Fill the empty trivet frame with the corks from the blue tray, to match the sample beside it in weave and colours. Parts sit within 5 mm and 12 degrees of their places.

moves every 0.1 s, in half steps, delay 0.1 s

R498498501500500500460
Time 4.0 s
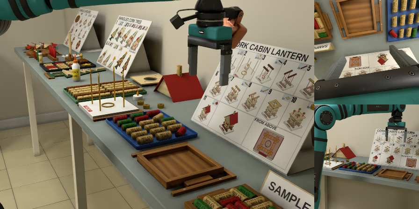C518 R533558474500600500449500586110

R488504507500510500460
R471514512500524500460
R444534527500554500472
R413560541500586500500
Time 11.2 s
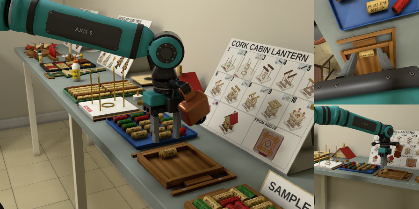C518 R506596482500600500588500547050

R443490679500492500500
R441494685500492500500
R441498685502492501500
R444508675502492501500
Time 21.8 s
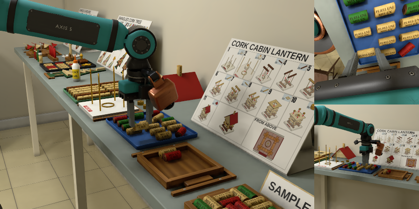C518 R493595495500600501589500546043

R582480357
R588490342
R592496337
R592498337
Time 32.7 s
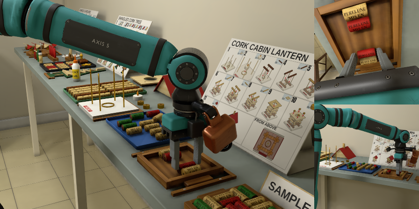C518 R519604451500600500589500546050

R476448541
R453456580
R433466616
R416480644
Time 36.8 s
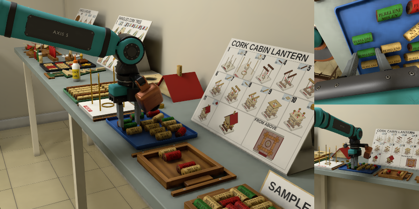C518 R481605519500600500589500546043

R499452498500498500500
R504436480500488500500
R514438454500474500500
R530452411500448500500
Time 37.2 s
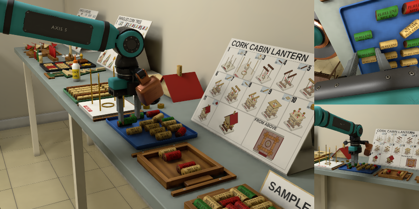C518 R482597515500600500585500552043

R547468370500424500500
R558480340500406500500
R562490324498398499500
R561496320499394498500
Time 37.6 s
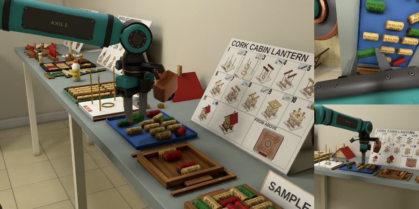C518 R490594495499600501557499582043

R562498318499392498500
R562498318499392498500
R564500319496394499500
R560508326496398499500
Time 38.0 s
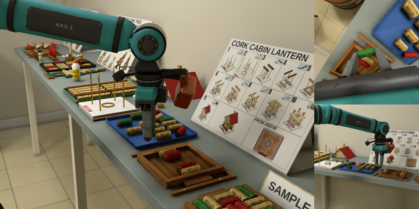C518 R500593468500600501504499600043

R555518341496406499500
R542522373498424499500
R529520408498446499500
R516512446498468499500
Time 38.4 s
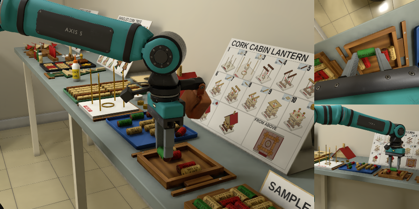C518 R507596446500600501461499592043

hold
hold
hold
hold
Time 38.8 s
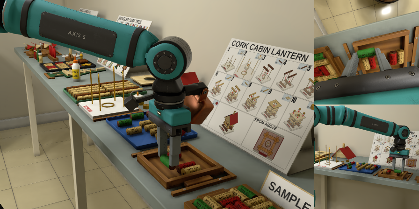C518 R508597443500600500455500589043

hold
R498514499
R498530499
R497538497
R497534497
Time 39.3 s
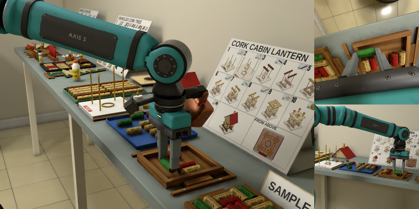C518 R508601443500600500455500589043

R497522497
R498514499
hold
R498502501500500500510
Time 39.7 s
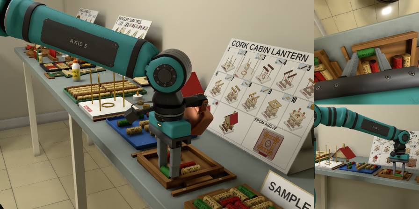C518 R508604443500600500455500589043

R498500501500500500507
hold
hold
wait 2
R498482499
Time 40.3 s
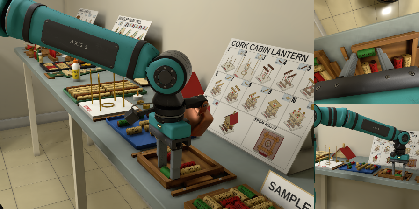C518 R508605443500600500455500589050

R499468504
R498452522501506498500
R494448548501514498500
R493454596501528498500
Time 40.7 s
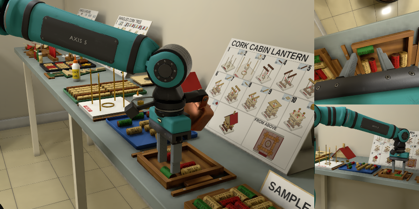C518 R508599445500600500457500590050

R488466638500542500500
R489480672500552500500
R487490686500556500500
R486494690502558501500
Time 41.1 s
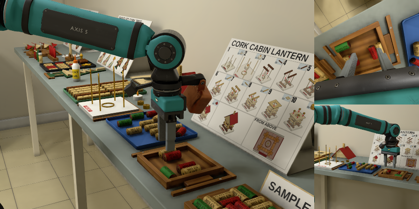C518 R507595471500600499483501599050

R485496692502558501500
R487498692502558501500
R487498694502558499500
R487498694502558499500
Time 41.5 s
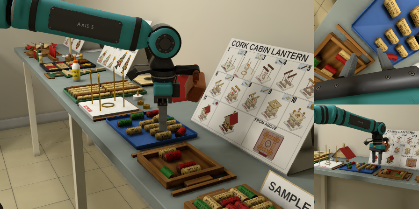C518 R506595497500600499510501599050

R485500692502558499500
R488508684502556501500
R488516669502552501500
R490520635502540501500
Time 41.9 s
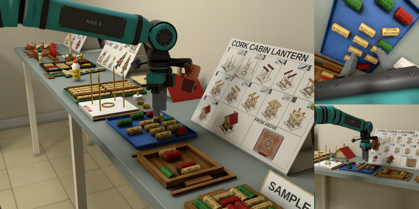C518 R504597528500600499542501591050

R492518598502530501500
R495510559
hold
hold
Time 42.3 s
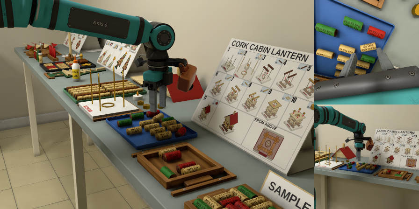C518 R503599538500600500550500586050

hold
hold
hold
R498516499
R498530499
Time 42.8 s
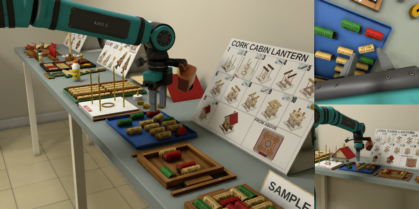C518 R503600538500600500551500586050

R498536499
R498530499
R498520499
hold
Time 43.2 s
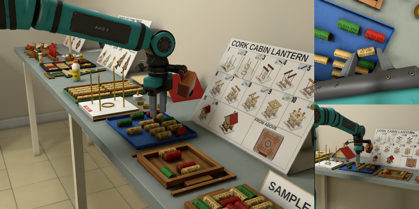C518 R503605538500600500551500586050

hold
hold
R498498499501500498490
hold
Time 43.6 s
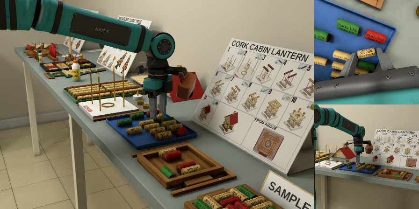C518 R503605538500600500551500586043

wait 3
R498498499500500500496
hold
hold
R498474499
R499450496
